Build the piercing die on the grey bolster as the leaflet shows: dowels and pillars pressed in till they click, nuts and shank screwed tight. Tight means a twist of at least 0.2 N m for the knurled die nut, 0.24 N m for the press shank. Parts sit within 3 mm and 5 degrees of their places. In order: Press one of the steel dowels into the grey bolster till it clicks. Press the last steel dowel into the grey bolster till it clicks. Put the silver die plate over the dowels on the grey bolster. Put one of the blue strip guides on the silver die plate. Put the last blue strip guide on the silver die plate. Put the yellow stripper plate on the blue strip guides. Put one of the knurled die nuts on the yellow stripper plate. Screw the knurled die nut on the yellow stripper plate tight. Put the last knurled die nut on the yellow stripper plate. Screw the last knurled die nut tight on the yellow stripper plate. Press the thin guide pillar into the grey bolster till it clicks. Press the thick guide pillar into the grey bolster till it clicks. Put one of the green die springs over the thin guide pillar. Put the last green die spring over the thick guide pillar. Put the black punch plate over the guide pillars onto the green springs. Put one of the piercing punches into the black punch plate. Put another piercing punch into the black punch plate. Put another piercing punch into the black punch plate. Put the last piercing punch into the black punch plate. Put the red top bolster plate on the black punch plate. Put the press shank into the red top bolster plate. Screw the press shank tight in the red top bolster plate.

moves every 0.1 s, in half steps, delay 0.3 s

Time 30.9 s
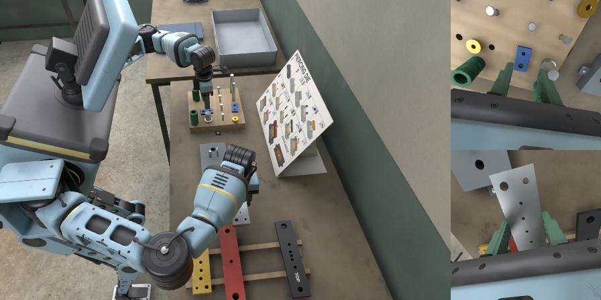C548 R505712385501600500599499510052e468660318 L476713503502600500520499402042e415664552

R454470604e517482588
R456480600e511490585
R460498589e507500580
R473520562e504510557
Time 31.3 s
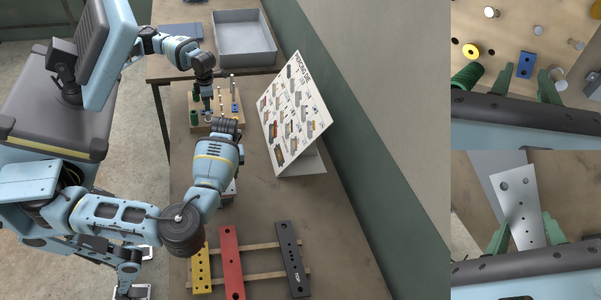C548 R496707408500600500599500510052e473657335 L476717504501600500520500402042e415666552

R486532533e501516526
R493522511e500512513
R498504501e500502500
Re500498500
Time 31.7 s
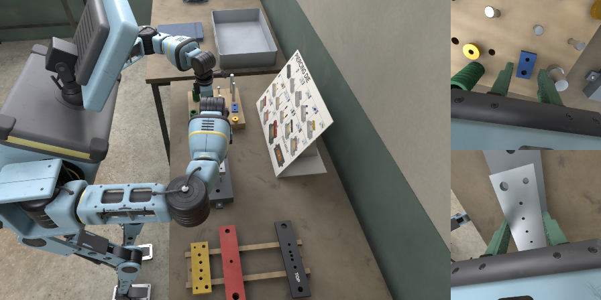C548 R488707427501600500599499510052e475657351 L476717504501600500520500402042e415666552

L498500501
hold
hold
hold
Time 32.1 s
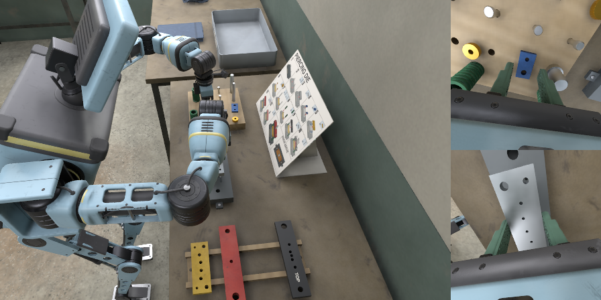C548 R487711428500600500599500510052e475659352 L476717504501600500520500402042e415666552

R500502500
R503510500
R503516500
R500514500
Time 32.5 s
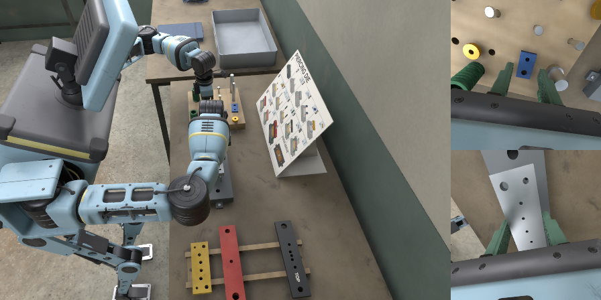C548 R487711428501600500599499510052e475659352 L476717504501600500520500402042e415666552

R499518498
R500520500
R499520498
R499518498e500506500
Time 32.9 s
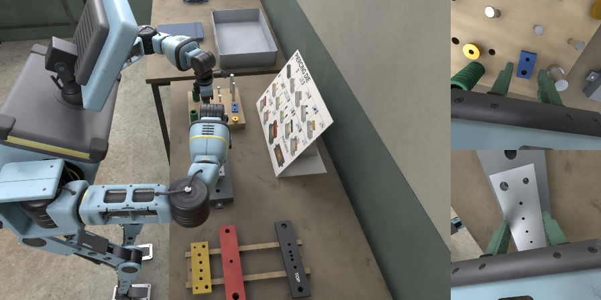C548 R488715428501600500599499510052e475661353 L476717504501600500520500402042e415666552

R500518500500500500500e500506500
R500518500e500508503
R499516498e500508503
R499510498e500506503
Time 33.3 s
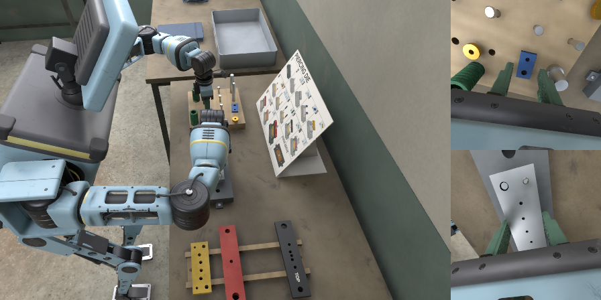C548 R488721428500600500599499510052e475664352 L476717504501600500520500402042e415666552

R499504498e500502500
R500498500e500498500
Re500498500
hold
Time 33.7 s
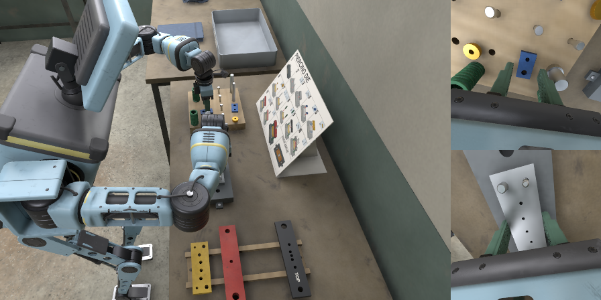C548 R488724428500600500599500510052e475666353 L476717504501600500520500402042e415666552

L500504500
L500524500
L499542498
L499534498
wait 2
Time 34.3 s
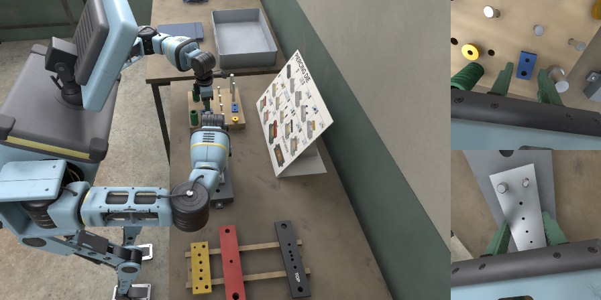C548 R488724428500600500599500510052e475666353 L476719504501600500520500402042e415666552

hold
R500494500
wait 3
R500500500500500500514 L498500501500500500460
L498500501500500500460
L500500500500500500465
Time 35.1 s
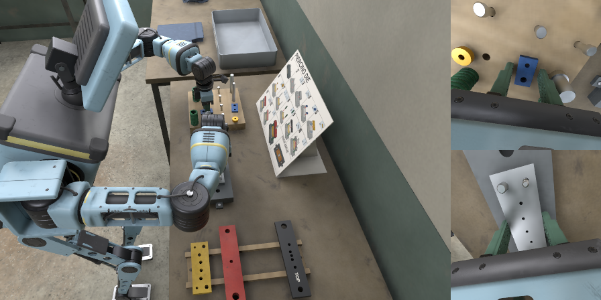C548 R488724428500600500599500510052e475666353 L476723504501600500520500402042e415668552

hold
R499490498 L500488500
R499460496 L500458500
R499434483500514500500 L502428490
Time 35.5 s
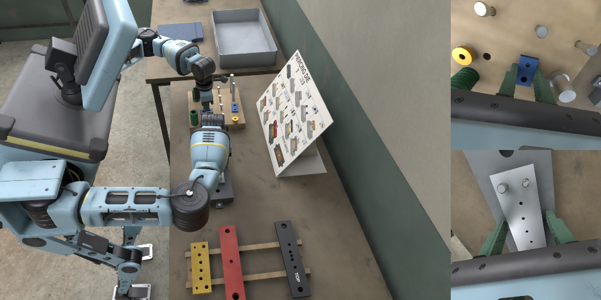C548 R488724428500600500599500510066e475666353 L476723504501600500520500402027e415668552

R496424451500544500500 L504404468
R494438421498572501500e495464426 L508410438498502501500
R493468404498588501500e489478410 L515444403
R490494401500594500500e483496405 L519478380500504500500e584490442
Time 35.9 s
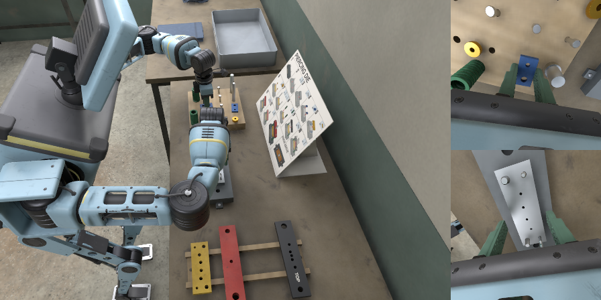C548 R487715426501600500600499502066e475662351 L476713502501600500520500402027e415666552

R491506406501596502500e478504409 L519498371e587496432
R492506413501596502500e473502415 L520504368500504500500e586498419
R490508417498596501500e471504422 L518508370500504500500e581502413
R493506420498594501500e468502428 L519506371499504498500e573500407
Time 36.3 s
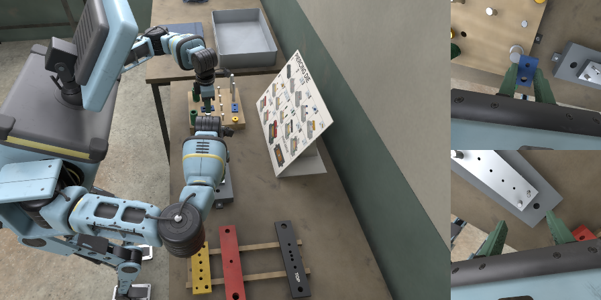C548 R485709406501600500581499441066e473658333 L479702481501600500518500402027e429662543

R493508420498594501500e465504427 L518508372499504498500e565502401
R491506421500596500500e459502430 L518506370500504500500e560500392
R491508421500596500500e456504430 L518508370500504500500e551500389
R493506420500596500500e450502432 L518506375499504498500e541498390
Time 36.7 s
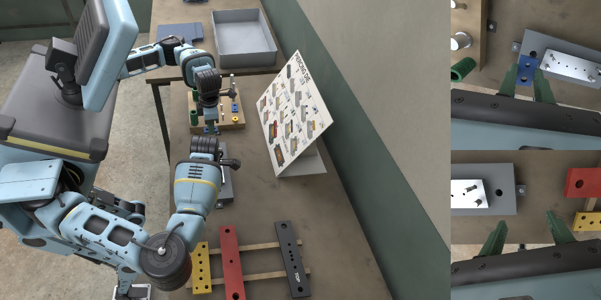C548 R483710388500600500523500403066e466658315 L483704453501600500515500401027e446662524

R493506417500594500500e446502433 L515510388499504498500e529500397
R492506413500594500500e439502434 L512516406e519504414
R491508408500596503500e432504432 L510528434
R491510406500592503500e426504434 L507528462
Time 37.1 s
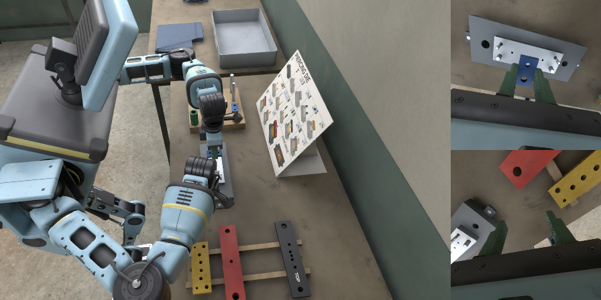C548 R481711370501600500454501411066e457659300 L486706426501600500512500401027e458661500

R491514406500582500500e425504445 L503518485
R493518417499566498500
R494528440500544500500
R496532464498526501500
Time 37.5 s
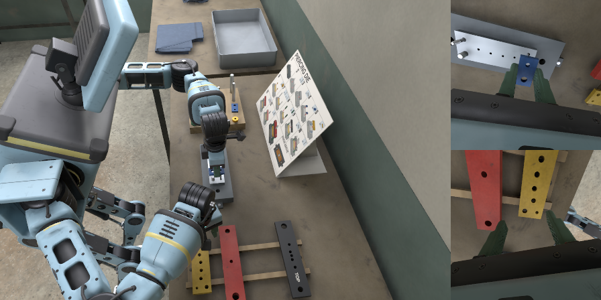C548 R479714350500600501408500461066e442660286 L488711413501600500511500401027e460664486

R498518486 L501498502
hold
hold
hold
